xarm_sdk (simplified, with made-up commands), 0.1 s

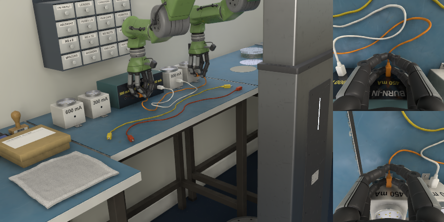R 499 -321 802, -2 0 -100, -3 100 0, 0, tips 19 -2 147, 18 8 148, -18 12 146, -18 -11 146. L 504 30 802, -5 0 -100, 2 100 0, 0, tips 19 3 147, 18 -6 148, -18 -12 146, -18 12 146. Base. Camera -578 1012 1248, 66 -67 -34, -73 -68 -7
right.set_servo_cartesian([498.6, -321.0, 801.9, 179.9, -1.1, -178.4])
right.set_gripper_position(0)
right.move_thumb(18.8, -1.8, 146.8)
right.move_index(18.4, 7.7, 147.7)
right.move_middle(-18.4, 12.4, 146.0)
right.move_ring(-18.4, -11.0, 145.8)
left.set_servo_cartesian([504.0, 30.1, 802.2, 180.0, -2.6, 178.8])
left.set_gripper_position(0)
left.move_thumb(18.7, 2.9, 146.9)
left.move_index(18.4, -6.5, 147.6)
left.move_middle(-18.4, -11.8, 146.0)
left.move_ring(-18.4, 11.7, 146.0)
base.move(0.0, 0.0, 0.0)

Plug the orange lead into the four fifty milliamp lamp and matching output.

right.set_servo_cartesian([501.6, -321.5, 802.1, 179.8, -1.1, -178.4])
right.set_gripper_position(1)
right.move_thumb(18.8, 17.2, 134.8)
right.move_index(18.4, -22.3, 128.7)
right.move_middle(-18.4, -14.7, 131.0)
right.move_ring(-18.4, 15.9, 130.8)
left.set_servo_cartesian([507.0, 29.6, 802.6, 180.0, -2.6, 178.8])
left.move_thumb(18.7, -16.1, 134.9)
left.move_index(18.4, 23.5, 128.6)
left.move_middle(-18.4, 15.2, 131.0)
left.move_ring(-18.4, -15.3, 131.0)
base.move(-0.1, 0.0, 0.0)
